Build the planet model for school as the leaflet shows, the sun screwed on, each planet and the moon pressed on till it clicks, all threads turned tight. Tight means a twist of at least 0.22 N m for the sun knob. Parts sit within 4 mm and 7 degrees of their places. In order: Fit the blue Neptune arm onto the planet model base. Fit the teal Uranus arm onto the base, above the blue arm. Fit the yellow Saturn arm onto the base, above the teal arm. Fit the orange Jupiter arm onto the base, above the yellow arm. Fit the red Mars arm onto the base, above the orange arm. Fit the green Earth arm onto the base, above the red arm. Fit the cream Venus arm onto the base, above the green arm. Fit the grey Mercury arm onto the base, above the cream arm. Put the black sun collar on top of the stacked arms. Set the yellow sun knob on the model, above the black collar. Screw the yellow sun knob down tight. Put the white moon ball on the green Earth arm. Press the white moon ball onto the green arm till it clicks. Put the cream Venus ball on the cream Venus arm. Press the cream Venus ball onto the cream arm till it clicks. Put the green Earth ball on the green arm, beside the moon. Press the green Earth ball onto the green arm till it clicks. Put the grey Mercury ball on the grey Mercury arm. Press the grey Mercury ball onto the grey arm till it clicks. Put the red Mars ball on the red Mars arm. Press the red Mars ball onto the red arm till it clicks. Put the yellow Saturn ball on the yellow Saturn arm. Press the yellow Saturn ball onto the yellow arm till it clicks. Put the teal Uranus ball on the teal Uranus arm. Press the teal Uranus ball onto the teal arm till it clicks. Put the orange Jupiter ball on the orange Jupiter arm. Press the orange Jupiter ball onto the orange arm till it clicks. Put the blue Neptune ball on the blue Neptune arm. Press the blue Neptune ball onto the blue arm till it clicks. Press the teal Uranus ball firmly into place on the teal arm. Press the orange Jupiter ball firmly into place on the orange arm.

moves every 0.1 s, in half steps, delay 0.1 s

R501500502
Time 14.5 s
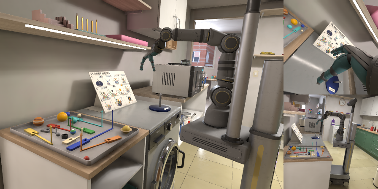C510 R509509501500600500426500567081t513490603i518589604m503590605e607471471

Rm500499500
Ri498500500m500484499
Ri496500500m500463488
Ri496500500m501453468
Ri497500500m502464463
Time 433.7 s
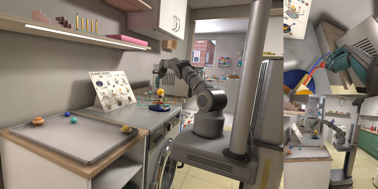C510 R534544593499600500483500599014t513526604i518553605m504553605e559505492

R470410417500446500500t500496501i500503500m500503500e511412437
R460424384498426501500t500491501i500508500m500508500
R452444364498412501500t500488500i500511500m500511500
R447468346498400501500t500484500i500516500m500516500
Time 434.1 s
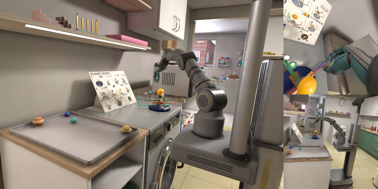C510 R529532578499600499451500587031t513518604i518561605m504561605e562491481

R445484337498394501500t500482500i500518500m500517500
R441492331498390501500t500486500i500514500m500514500
R441496329499390502500
R441496329497390503500
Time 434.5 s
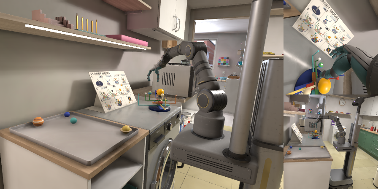C510 R520529552500600499411500546066t513500604i518579605m504579605e568480469

R441498329496388501500
R440498332496388501500
R438498334498388501500
R439498338498390501500
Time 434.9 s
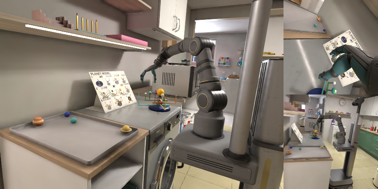C510 R511529526500600499401500487069t513499604i518580605m504580605e570477463

R437498339498390501500
R439498338496390501500
R440500334496390501500
R446508332496392501500
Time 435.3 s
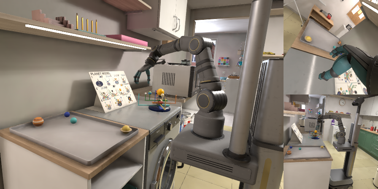C510 R501529500500600499425499434069t513499604i518580605m504580605e567477460

R452524333498396501500
R457548342498402501500
R458572356498410501500
R460596370498418501500
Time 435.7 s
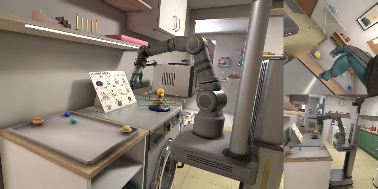C510 R494535475501600499471499404069t513499604i518580605m504580605e562478458

R460614380498424501500
R465624389499428502500
R467626399499434502500
R474618416501446502500
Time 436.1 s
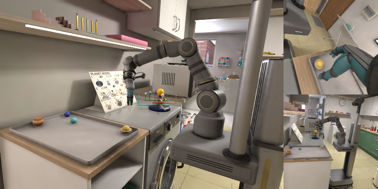C510 R487553456501600498512498401069t513499604i518580605m504580605e552483461

R481604435501460502500
R489578459501476502500
R495554481
R498530494
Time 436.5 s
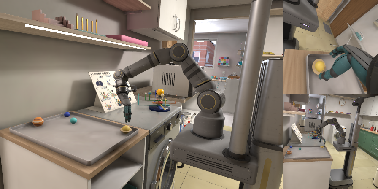C510 R485568448501600499529499404069t513499604i518580605m504580605e544488462

R500514500500498500500
R500506500
hold
hold
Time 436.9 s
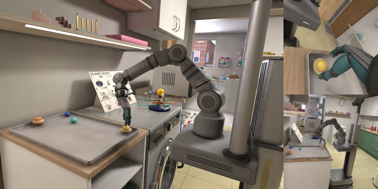C510 R485570447501600499530499405069t513499604i518580605m504580605e543489462

hold
hold
hold
hold
R501498504
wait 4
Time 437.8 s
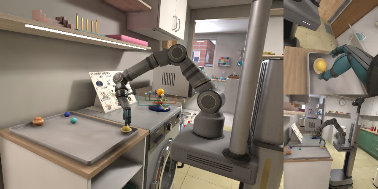C510 R485570448501600499530499405069t513499604i518580605m504580605e543489462

R502504499
R502512499
R502524499501500502500
R502534501
R502542501
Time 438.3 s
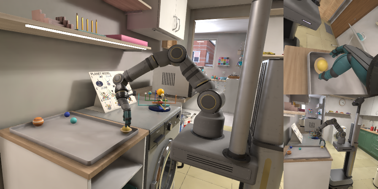C510 R485573448500600499530499405069t513499604i518580605m504580605e542490463

R502546501502500501500t500501500i500499500
R502542499m500498500
R502536499
R502526499t500501500i500499500
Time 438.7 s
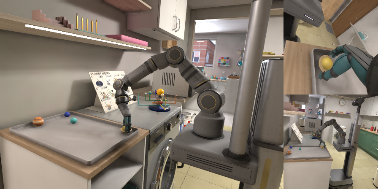C510 R485580447500600500530500405067t513499604i518579605m504579605e541492464

R501518502
hold
hold
hold
